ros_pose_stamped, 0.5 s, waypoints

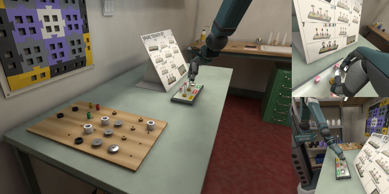R 419 -463 77, 24 8 -97, 28 -96 -1, 13, tips 17 27 107, 17 65 108, 7 44 67. Base. Camera 316 395 375, 32 -85 -42, -93 -36 0
pose: {position: {x: 0.4193, y: -0.4627, z: 0.0770}, orientation: {x: -0.982, y: -0.140, z: -0.126, w: 0.024}}
gripper: {position: 0.0129}
thumb: {thumb_x: 0.0170, thumb_y: 0.0266, thumb_z: 0.1068}
index: {index_x: 0.0174, index_y: 0.0653, index_z: 0.1080}
middle: {middle_x: 0.0067, middle_y: 0.0437, middle_z: 0.0671}
base: {forward: 0.0000, left: 0.0000, turn_left: 0.000}

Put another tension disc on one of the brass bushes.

pose: {position: {x: 0.4190, y: -0.4627, z: 0.0563}, orientation: {x: -0.980, y: -0.171, z: -0.101, w: 0.025}}
gripper: {position: 0.0108}
thumb: {thumb_x: 0.0174, thumb_y: 0.0285, thumb_z: 0.1057}
index: {index_x: 0.0180, index_y: 0.0615, index_z: 0.1063}
middle: {middle_x: 0.0067, middle_y: 0.0442, middle_z: 0.0667}
base: {forward: 0.0002, left: 0.0000, turn_left: -0.001}
